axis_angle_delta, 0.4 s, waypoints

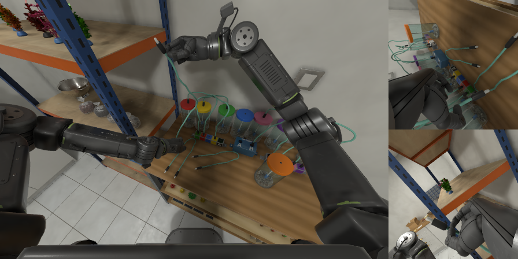R 506 74 542, -56 80 -21, 82 58 0, 0, tips 14 32 91, 16 44 93, 5 38 52, -8 36 47, -18 36 42. L 483 85 174, 80 10 -59, 9 96 28, 16, tips 14 -19 91, 14 -59 92, 5 -36 62, -8 -34 56, -18 -33 50. Base. Head 0 49. Camera 134 -1 672, 66 0 -75, 0 -100 0

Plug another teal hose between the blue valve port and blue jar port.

right position: 0.0 0.1 0.0; rotation: -0.87 -0.49 0.04 0.1; gripper: 0.1; thumb: 0.2 1.5 -1.0; index: 0.4 -1.7 -1.4; middle: 0.0 0.0 0.0; ring: 0.0 0.0 0.0; little: 0.0 0.0 0.0
left position: -0.7 0.8 -0.4; rotation: -0.25 0.96 0.15 0.7; gripper: 1.6; index: -0.1 -0.1 0.0; middle: 0.0 -0.1 0.0; ring: 0.0 0.0 0.0; little: -0.1 0.0 -0.1
base: 0.0 0.0 0.0
head: 0.1 0.0
